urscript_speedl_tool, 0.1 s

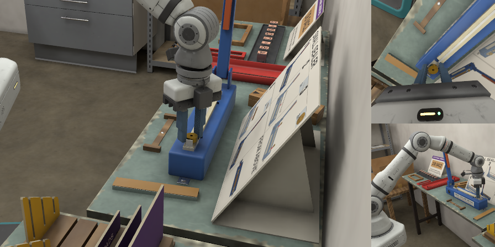R 29 507 900, -1 100 0, 83 1 56, 30. Base. Camera 592, 2 47 88, 100 -4 0

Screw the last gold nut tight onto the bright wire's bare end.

speedl(in_tool([0.000, 0.000, 0.000, 0.00, 0.00, 0.06]), a=5)
rq_move(255)
set_base([0.000, 0.000, 0.00])
